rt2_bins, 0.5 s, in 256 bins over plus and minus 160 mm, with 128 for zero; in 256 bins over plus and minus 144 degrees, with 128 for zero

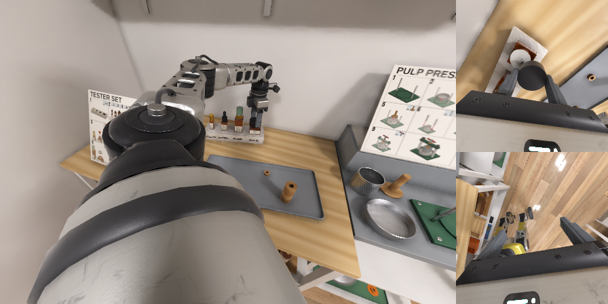R 292 -278 362, 0 0 -100, 0 -100 0, 110. L 422 610 122, 0 0 -100, -18 -98 0, 54. Base. Head 68 43. Camera 71 77 515, 27 67 -69, 93 -38 0

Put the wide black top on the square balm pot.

0 128 128 128 128 128 128 0 142 148 129 128 128 144 154 128 128 128 128 128
